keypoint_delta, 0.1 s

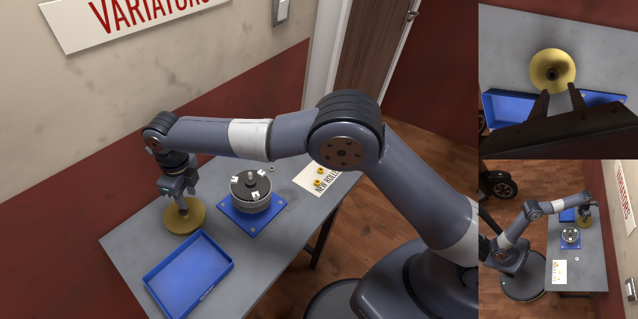R -173 540 401, 0 100 0, 33 0 94, 39. Camera 631, -4 71 70, 100 6 0

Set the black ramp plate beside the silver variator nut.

R546458508501500501501500500
